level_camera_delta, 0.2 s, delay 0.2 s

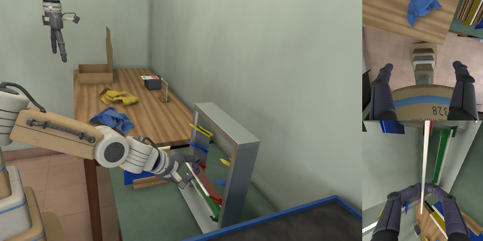R 76 449 570, 66 56 50, -53 82 -22, 0, tips 0 -7 144, 0 8 145. L -445 220 935, 0 100 0, 60 0 -80, 126, tips 0 75 146, 0 -74 147. Base. Camera 574, 4 44 90, 100 -8 0

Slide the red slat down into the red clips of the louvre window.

R531525511500500499500t500526484i500463474 L502501500500500500500 B500500500
